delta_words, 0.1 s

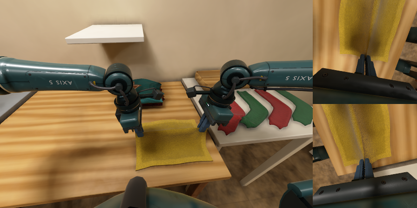R 164 344 276, -15 99 -2, -7 1 100, 4. L -56 344 256, 15 99 0, 7 -1 -100, 5. Base. Head -8 40. Camera 1190, 0 64 76, 100 0 0

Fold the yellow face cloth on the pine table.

R left 3 up 16 near 8 tipaway 0 close 4 L left 3 up 16 near 9 tipaway 0 open 2 B500500500 E500501
